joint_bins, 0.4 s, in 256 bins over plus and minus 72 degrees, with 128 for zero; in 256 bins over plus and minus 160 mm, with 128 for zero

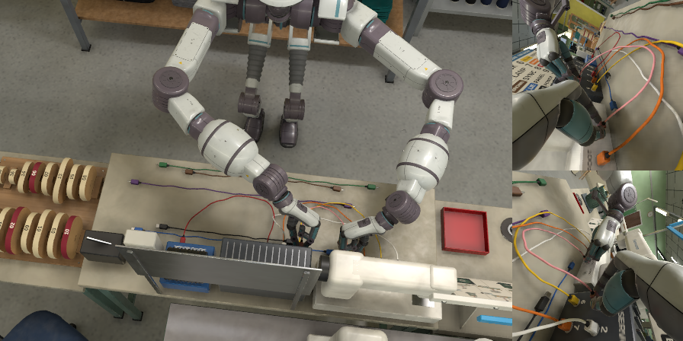R joints 136 15 -99 75 89 -34 -31, 947 173 127, 58 2 -81, 8 99 9, 2, tips 21 42 154, 25 73 155, 9 56 78. L joints 128 56 -97 76 133 -41 -94, 945 334 57, 57 -7 -82, -10 98 -16, 2, tips 23 -41 154, 24 -71 155, 9 -56 79. Torso joints 275. Base. Camera 1467 73 1757, -42 -4 -91, -13 99 1

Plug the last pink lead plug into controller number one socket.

128 128 128 128 128 128 128 0 129 138 124 129 120 125 128 128 128 128 128 128 128 128 128 128 0 127 126 127 128 131 127 128 128 128 128 128 128 128
